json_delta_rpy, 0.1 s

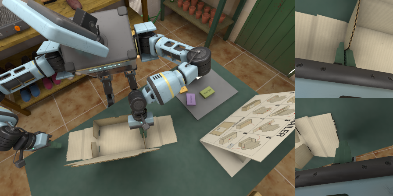R 503 -292 36, 2 37 -93, -5 -93 -37, 0. L 541 121 18, 45 -3 -89, -5 -100 0, 2. Base. Camera 748 141 734, -49 5 -87, 21 98 -7

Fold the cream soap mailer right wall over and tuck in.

{"left": {"grip": 0.00}}
